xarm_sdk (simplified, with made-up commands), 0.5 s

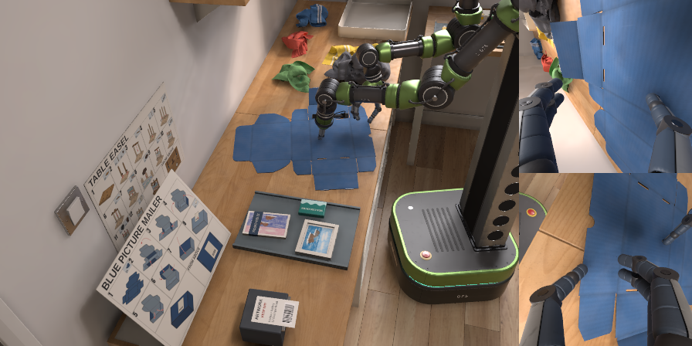R 399 -134 37, 36 42 -83, 88 15 46, 43, tips 0 -35 147, 12 26 146, -12 25 146. L 563 -103 69, 2 -74 -67, 12 66 -74, 120, tips 0 69 146, 12 -68 147, -12 -68 147. Base. Camera 714 1349 1221, 5 -72 -70, -100 2 -10
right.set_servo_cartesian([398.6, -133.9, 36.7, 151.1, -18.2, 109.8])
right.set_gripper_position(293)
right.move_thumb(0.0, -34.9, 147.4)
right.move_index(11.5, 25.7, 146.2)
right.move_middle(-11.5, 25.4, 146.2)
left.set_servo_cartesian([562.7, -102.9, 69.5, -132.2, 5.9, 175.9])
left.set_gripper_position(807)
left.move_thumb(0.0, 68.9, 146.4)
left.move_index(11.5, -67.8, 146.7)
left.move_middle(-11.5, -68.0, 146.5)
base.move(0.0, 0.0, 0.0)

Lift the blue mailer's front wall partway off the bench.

right.set_servo_cartesian([425.6, -139.0, 79.5, 140.9, -16.1, 106.1])
right.set_gripper_position(201)
right.move_thumb(0.0, -20.7, 144.5)
right.move_index(11.5, 25.4, 146.7)
right.move_middle(-11.5, 25.9, 146.3)
left.set_servo_cartesian([558.1, -105.6, 59.6, -130.1, 5.0, 176.0])
left.set_gripper_position(850)
left.move_thumb(0.0, 77.9, 142.0)
left.move_index(11.5, -68.2, 146.1)
left.move_middle(-11.5, -68.1, 146.5)
